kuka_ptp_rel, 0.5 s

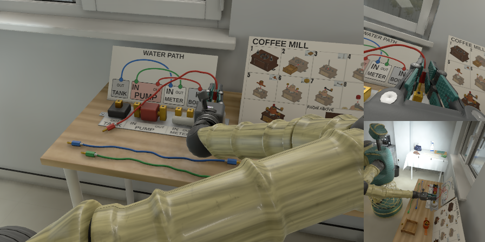R joints 140 69 14 121 -29 59 132, 784 -501 132, 99 -14 9, -14 -99 0, 14. Torso joints 454. Camera -114 -459 619, 83 6 -55, 8 -100 1

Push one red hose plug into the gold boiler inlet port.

PTP_REL {A1 3.82, A2 1.09, A3 -1.63, A4 2.46, A5 1.76, A6 -0.16, A7 -2.63}
GRIP(0.1)
